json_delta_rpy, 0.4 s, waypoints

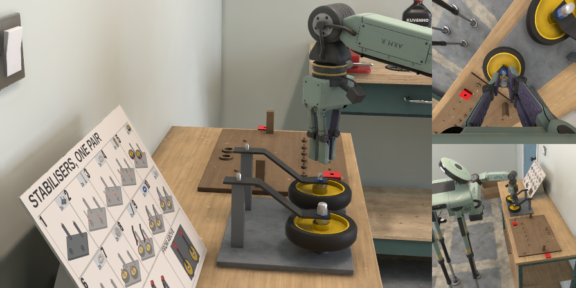R 596 135 142, 0 0 -100, 81 58 0, 16. Base. Camera 785 1391 551, 2 -95 -30, -100 -2 0

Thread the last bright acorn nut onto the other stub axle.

{"arm": {"position": {"x": 0.1, "y": -0.1, "z": -22.2}, "grip": 0.07}, "base": {"forward": -0.1, "left": 0.0, "turn_left": 0.0}}
